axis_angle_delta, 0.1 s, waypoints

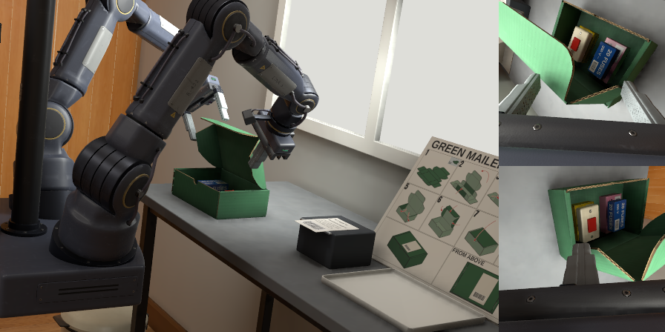R 495 11 144, -2 58 -82, -5 81 58, 0. L 496 249 179, 4 -66 -75, -35 70 -63, 100. Base. Camera -486 -1507 524, 52 82 -21, 85 -51 13

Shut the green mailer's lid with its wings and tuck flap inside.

right position: -0.1 1.4 0.0; rotation: -0.90 0.39 -0.18 0.4; gripper: 0.0
left position: 0.2 -1.2 0.1; rotation: -0.39 0.13 0.91 4.0; gripper: 10.0
base: 0.0 0.0 0.0
